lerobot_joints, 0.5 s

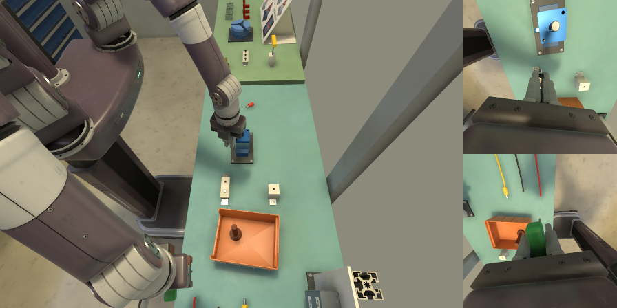R joints 45 25 31 93 0 31 -142, 336 -462 1093, 0 0 -100, -99 -13 0, 24. L joints -35 52 16 84 0 29 -74, 424 -67 1008, -1 1 -100, 95 -32 -1, 8. Torso joints 904. Base. Camera 479 -482 1602, -7 53 -85, 100 4 -6
{"right_j1.pos": 44.7, "right_j2.pos": 24.6, "right_j3.pos": 31.0, "right_j4.pos": 93.3, "right_j5.pos": 0.0, "right_j6.pos": 31.1, "right_j7.pos": -142.5, "right_grip.pos": 25, "left_j1.pos": -34.9, "left_j2.pos": 51.9, "left_j3.pos": 15.7, "left_j4.pos": 83.8, "left_j5.pos": 0.2, "left_j6.pos": 29.2, "left_j7.pos": -74.0, "left_grip.pos": 8, "t1.pos": 903.7, "forward.pos": 0.0, "left.pos": 0.0, "turn_left.pos": 0.0}

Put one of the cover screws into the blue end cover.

{"right_j1.pos": 44.8, "right_j2.pos": 24.7, "right_j3.pos": 31.0, "right_j4.pos": 93.3, "right_j5.pos": 0.0, "right_j6.pos": 31.1, "right_j7.pos": -142.5, "right_grip.pos": 0, "left_j1.pos": -28.0, "left_j2.pos": 51.2, "left_j3.pos": 17.6, "left_j4.pos": 85.8, "left_j5.pos": -0.5, "left_j6.pos": 26.1, "left_j7.pos": -62.7, "left_grip.pos": 0, "t1.pos": 903.6, "forward.pos": 0.1, "left.pos": 0.0, "turn_left.pos": 0.0}
